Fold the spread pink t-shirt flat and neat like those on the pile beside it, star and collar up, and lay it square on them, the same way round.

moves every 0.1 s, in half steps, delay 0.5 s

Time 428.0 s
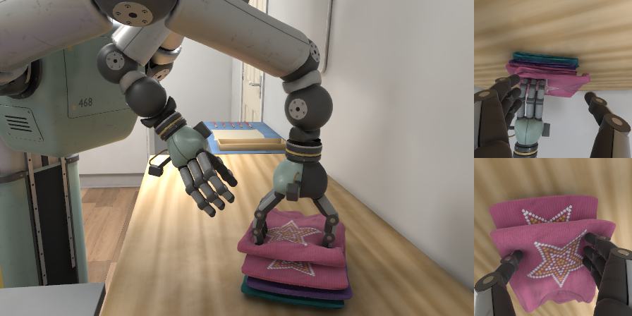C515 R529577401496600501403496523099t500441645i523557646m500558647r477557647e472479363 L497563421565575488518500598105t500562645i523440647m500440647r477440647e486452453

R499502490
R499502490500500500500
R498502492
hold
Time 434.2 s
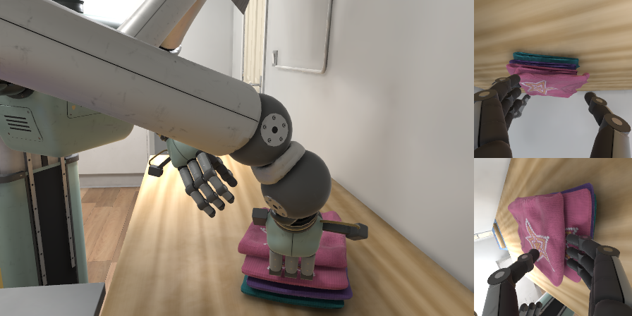C515 R527575389514571569486571431043t500468645i523530647m500530647r477530646e444491326 L497563421565575488518500598105t500562645i523440647m500440647r477440647e486451453

R499502502
R499502502
R499504502r500501500
hold
R498498503
Rm500502500
hold
Rm500501500
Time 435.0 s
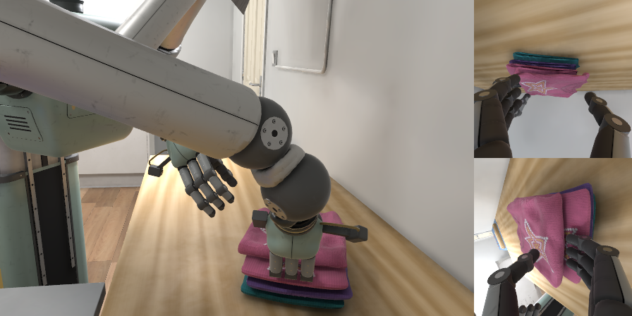C515 R527576389514571569486571431043t500468645i523529647m500529646r477529646e444491326 L497563421565575488518500598105t500562645i523440647m500440647r477440647e486451453

hold
Ri500501500r500501501
hold
Rm500502501r500502501
Rm500501500
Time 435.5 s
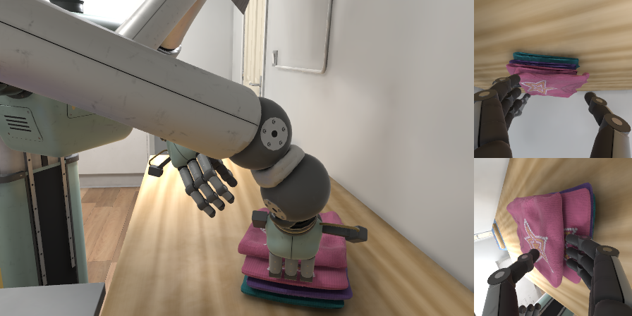C515 R527576389514571569486571431043t500468645i523530647m500530647r477529647e444491326 L497563421565575488518500598105t500562645i523440647m500440647r477440647e486451453

Rt500501500m500500501r500501500
R500498507501500498500i500499500r500501500
R501498510503500499500m500499500r500499500
R501500510503500499500t500501500
R501500510503500499500m500499500
R501498510503500499500t500501500i500499500
R501498510503502499500r500499500
R499498509t500504499i500498500m500498499r500497499
R499500509503500499500t500508498i500496499m500496499r500495499
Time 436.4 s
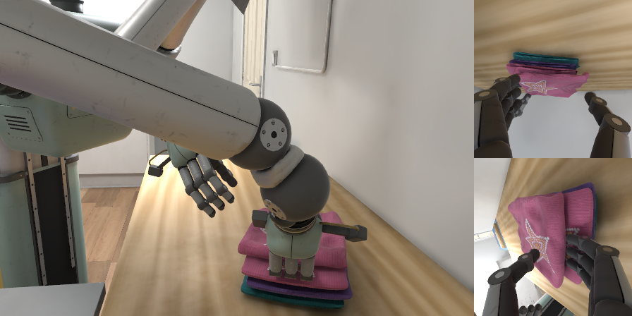C515 R527576390514570570486572432042t500469645i523529646m500529647r477529647e445492326 L497563421565575488518500598105t500562645i523440647m500440647r477440647e486451453

R501500510504500498500t500510498i500495499m500494499r500494499
R502500508t500499500i500500501m500500501r500501500
Rt500496501i500502501m500502501
R500498504r500503501
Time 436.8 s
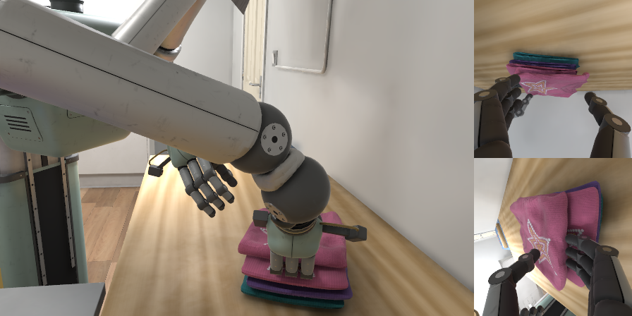C515 R527576392515568571486573433040t500470645i523528646m500528647r477528647e444493326 L497563421565575488518500598105t500562645i523440647m500440647r477440647e486451453

Rm500503500r500502501
Rr500502501
hold
Rt500501500i500499500m500499500r500499500
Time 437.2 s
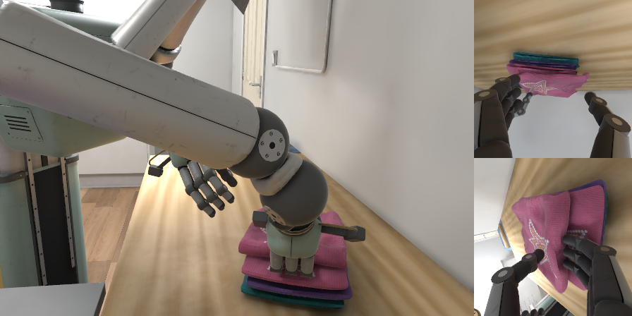C515 R528576393515567573486574434031t500476644i523525646m500524646r477524646e444494326 L497563421565575488518500598105t500562645i523440647m500440647r477440647e486451453

R499500502
R499502502497500501500t500505499i500497499m500497499r500497499
R499502502494500501500t500508498i500495499m500496499r500495499
R499502502494500501500t500508498m500496499
R499502502494500501500t500508498i500496499m500496499r500496499
R497502501494500501500t500504500i500497500m500497500r500497500
R497502501494500501500t500505499i500496500m500496500r500496500
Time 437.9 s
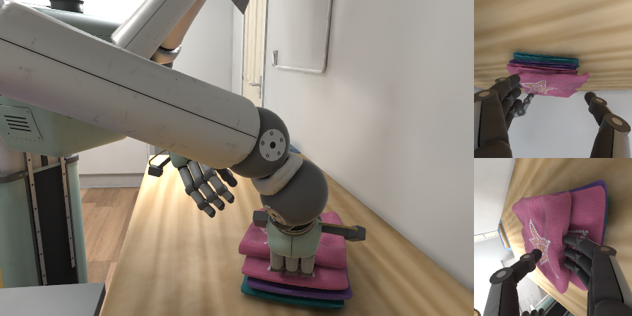C515 R528576393515568572486574434034t500473644i523525646m500525646r477524647e445494326 L497563421565575488518500598105t500562645i523440647m500440647r477440647e486451453

R499502502494500501500t500505499i500496500m500496500r500496500
R499502502494500501500t500505499i500496500m500496500r500496500
Rt500505499i500496499r500496499
R498500503496500500500m500497499r500496499
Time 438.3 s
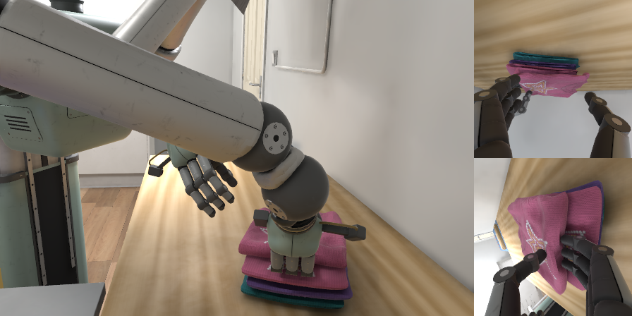C515 R528577392514571569486571431020t500482643i523520645m500520645r477520646e446492327 L497563421565575488518500598105t500562645i523440647m500440647r477440647e486451453

R499502502494500501500t500504500i500497500m500497500
R499502502494498501500t500503500r500497500
R499502502494500501500i500497500m500498500
R499502502494500501500t500503500i500497500m500497500r500497500
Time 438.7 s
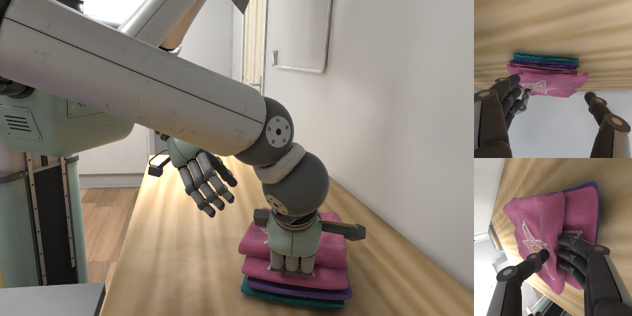C515 R528577392514573567485568428011t500487642i523516645m500516645r477515645e447491328 L497563421565575488518500598105t500562645i523440647m500440647r477440647e486451453

R499502502494500501500
R499502502494500501500t500504499i500497500m500497500r500497500
Rt500504499
R499502502497500501500i500497499m500497499
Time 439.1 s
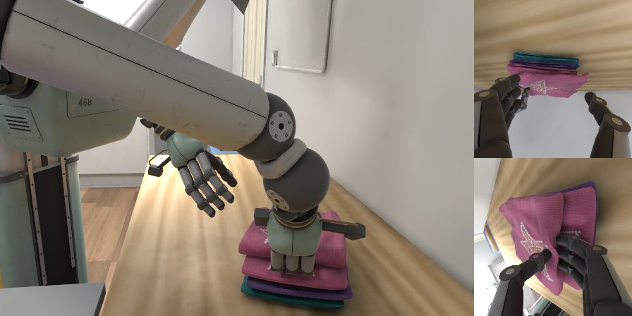C515 R528578392513576563484565425005t500490642i523512645m500512645r477512645e448490329 L497563421565575488518500598105t500562645i523440647m500440647r477440647e486451453

Rt500505498m500496499r500498499
hold
R498500503i500498500r500498500
hold
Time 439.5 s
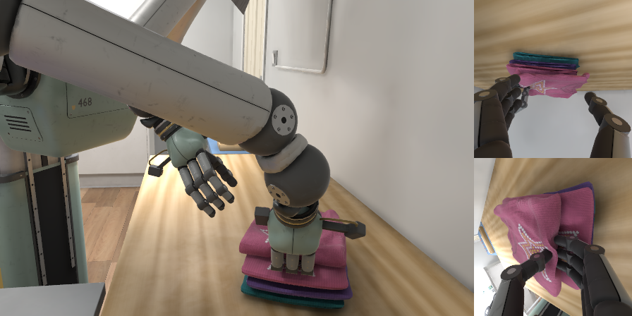C515 R528579392512578561484562423003t500491642i523510645m500511646r477509645e449489330 L497563421565575488518500598105t500562645i523440647m500440647r477440647e486451453

hold
Rm500496499
Rr500499500
hold
Rm500495499
Rt500505498r500499499
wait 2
Rr500499500
R499498502
R498496499
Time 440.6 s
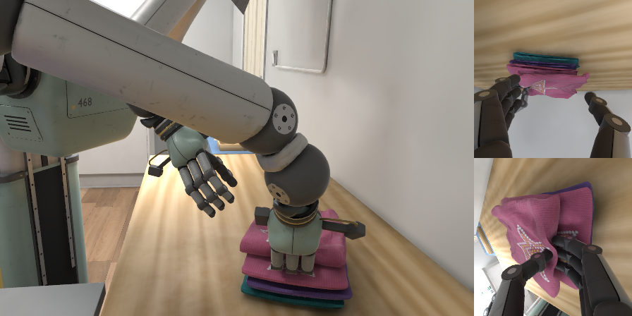C515 R527579391512579561484562423002t500491642i523508645m500511646r477507645e449488330 L497563421565575488518500598105t500562645i523440647m500440647r477440647e486451453

R498494496t500506498i500498500
R499492494
R499490494
R500492493m500494498r500498500
R500496493t500506498
R500498493
R500498493i500499500
R500498493r500498499
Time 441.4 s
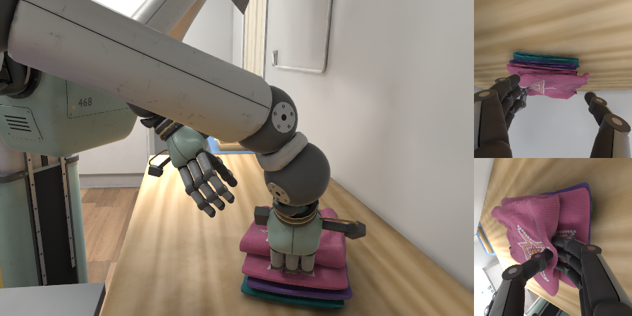C515 R527578390512579561484562423002t500492643i523506645m500511647r477506645e448488330 L497563421565575488518500598105t500562645i523440647m500440647r477440647e486451453

R498498492t500506497i500498499
R498498492m500493497
R498498492m500493498
R500498493
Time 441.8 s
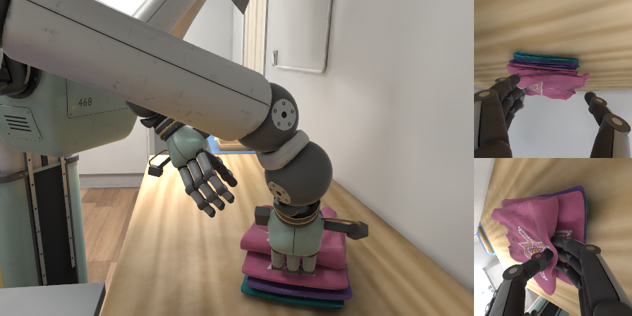C515 R527578388512579561484562423001t500492643i523506645m500511647r477506645e447488329 L497563421565575488518500598105t500562645i523440647m500440647r477440647e486451453

R500498493
R498498492
R498498492
R498498492
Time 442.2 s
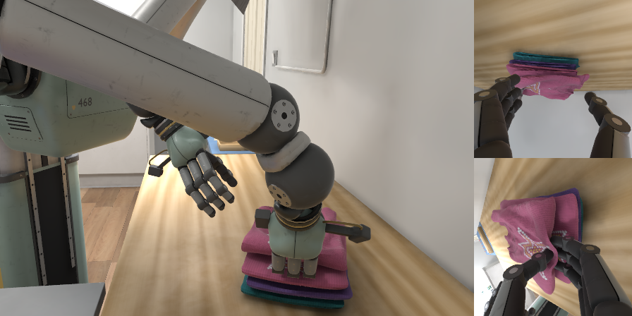C515 R527578386512579561484562423001t500492643i523505645m500511647r477505645e447488329 L497563421565575488518500598105t500562645i523440647m500440647r477440647e486451453

R497498493
hold
R500498500
hold
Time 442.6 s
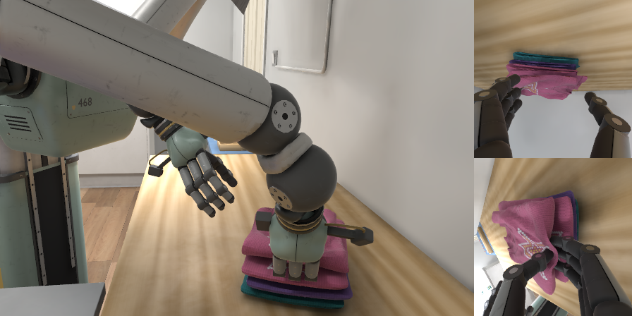C515 R527578384512579561484562423001t500492643i523505644m500511647r477505645e446487329 L497563421565575488518500598105t500562645i523440647m500440647r477440647e486451453

hold
hold
hold
hold
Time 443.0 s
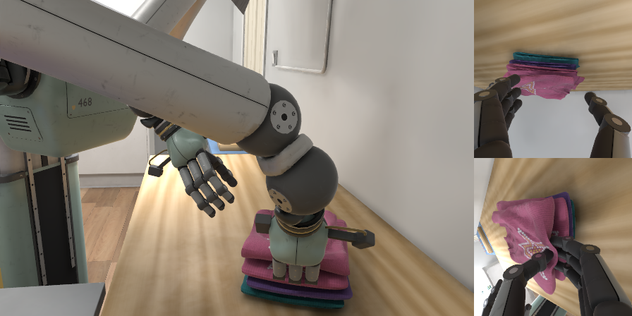C515 R527578382512579561484562423001t500492643i523505644m500511647r477505645e446487328 L497563421565575488518500598105t500562645i523440647m500440647r477440647e486451453

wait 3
R497500501
R497500498
R496500495
R497500493
R499500494
R498500496
R498500496
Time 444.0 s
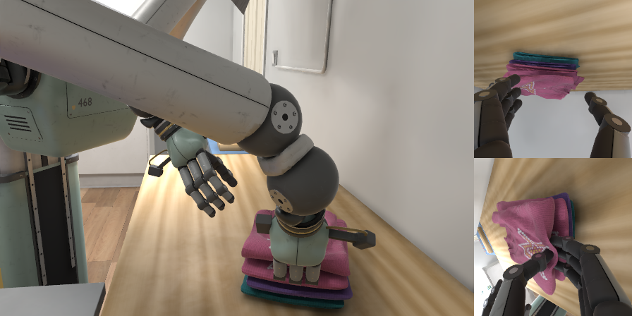C515 R527578382512579561484562423001t500492643i523505644m500511647r477505645e446487328 L497563421565575488518500598105t500562645i523440647m500440647r477440647e486451453

R498500496
R498500499
hold
hold
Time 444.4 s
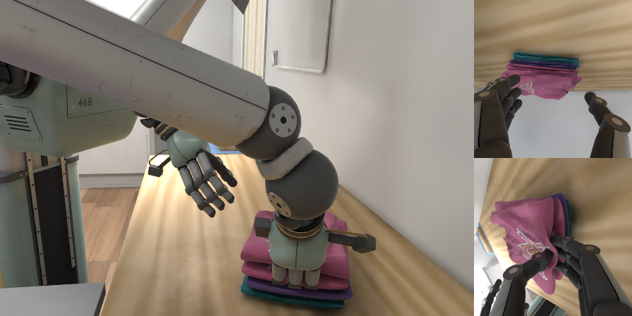C515 R527578380512579561484562423001t500492643i523505644m500511647r477505645e446488328 L497563421565575488518500598105t500562645i523440647m500440647r477440647e486451453

hold
hold
R498496503498500499500t500506498i500500501r500499500
R500494504t500501500i500503501m500496499r500502501
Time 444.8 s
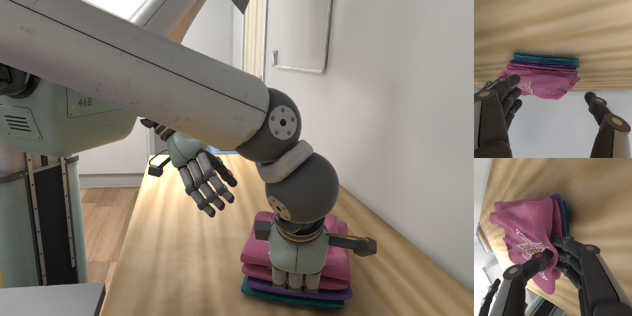C515 R527579379512579561484562423001t500492643i523505644m500511647r477505645e445488328 L497563421565575488518500598105t500562645i523440647m500440647r477440647e486451453

R501494506t500496502i500507502m500500499r500506502
R500496507t500495501
R498496506t500491501i500507501m500504499r500508501
R498494506t500495501i500502500m500501500r500503500
Rt500495500i500504500m500504500r500505500
R500496504t500498500m500502500r500502500
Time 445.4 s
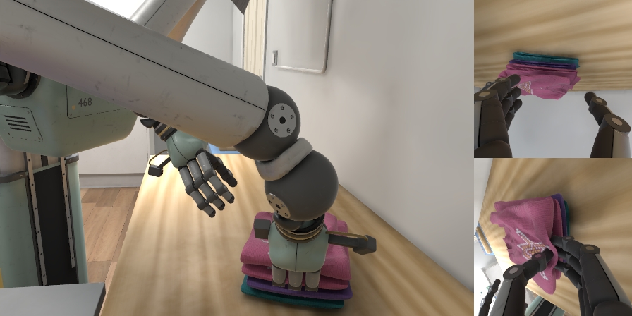C515 R527578380512579560484561423004t500490644i523509646m500512647r477508646e445487328 L497563421565575488518500598105t500562645i523440647m500440647r477440647e486451453

R500496504t500496500i500506500m500505500r500505500
R500494504501500498500t500498500i500502500m500502500r500502500
R500494504503500499500t500496500i500505500m500504500r500505500
R499494502t500498500i500502500m500501500r500502500
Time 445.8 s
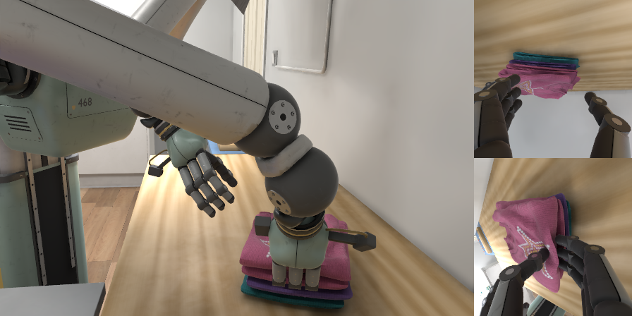C515 R527578381512579560484561423012t500484645i523513646m500514646r477513647e445487328 L497563421565575488518500598105t500562645i523440647m500440647r477440647e486451453

R499494502503500499500t500495500i500505500m500504500r500505500
R498494503t500498500i500501500m500502500r500502500
R498496503t500495500i500504500m500505500r500504500
R499494502501500498500t500498500i500501500m500502500r500501500
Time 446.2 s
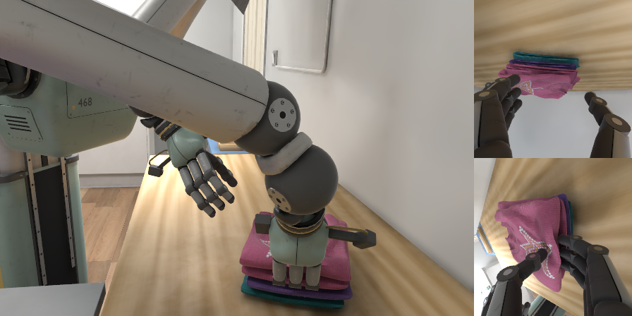C515 R527577381513578561485562423020t500481645i523518646m500518646r477518647e445487328 L497563421565575488518500598105t500562645i523440647m500440647r477440647e486451453

R498492496t500495500i500505500m500505500r500504500
R497490493t500498500i500502500m500501500r500502500
R497488491t500496500i500505500m500504500r500505500
R497490491t500498500i500501500m500501500r500502500
